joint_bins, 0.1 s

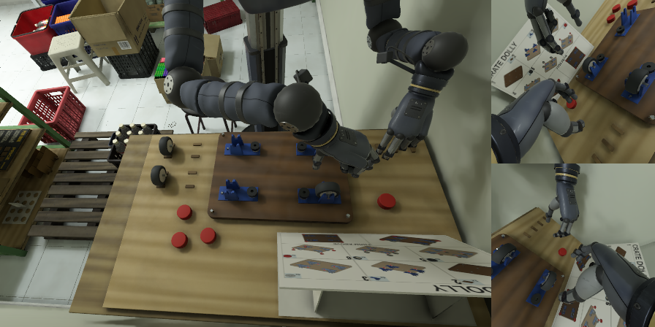R joints 51 19 -42 84 64 -80 -32, 578 -37 1061, 3 -1 -100, 29 96 0, 80, tips 15 0 124, 24 94 125, 6 94 125, -10 40 66, -21 39 59. L joints 20 12 -13 105 33 -87 -21, 526 129 993, 0 0 -100, -73 69 0, 46, tips 16 -16 124, 24 -77 126, 6 -78 126, -10 -40 66, -21 -39 60. Torso joints 842. Camera 801 -253 1548, -51 4 -86, 25 96 -11

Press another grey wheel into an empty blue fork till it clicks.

127 129 129 129 128 129 130 212 128 128 128 128 128 128 128 128 128 128 128 128 128 128 128 128 128 128 128 128 128 128 123 128 128 128 128 128 128 128 128 128 128 128 128 128 128 128 128
